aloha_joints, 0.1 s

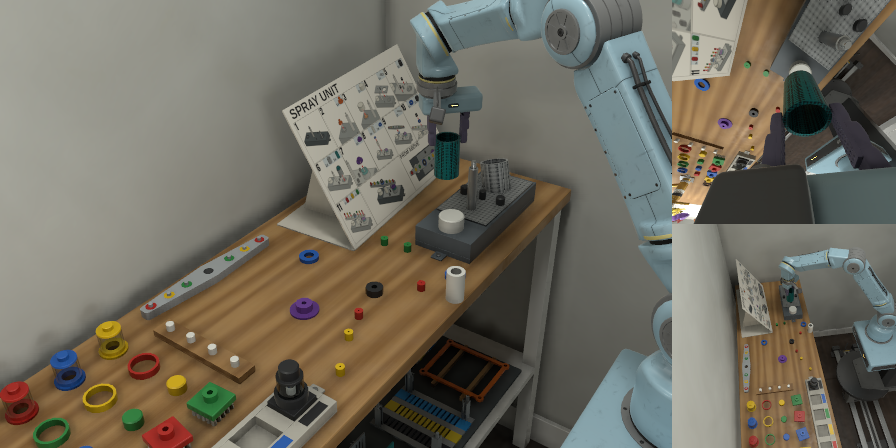R joints 21 34 -1 79 -22 79 1, 591 -213 228, 1 -1 -100, -72 -70 0, 45. Torso joints 481. Base. Camera -19 835 807, 53 -66 -53, -79 -61 -4
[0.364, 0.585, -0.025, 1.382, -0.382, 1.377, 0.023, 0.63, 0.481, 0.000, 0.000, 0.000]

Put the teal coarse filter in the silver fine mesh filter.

[0.441, 0.616, -0.036, 1.281, -0.407, 1.463, -0.096, 0.58, 0.481, 0.000, 0.000, 0.000]
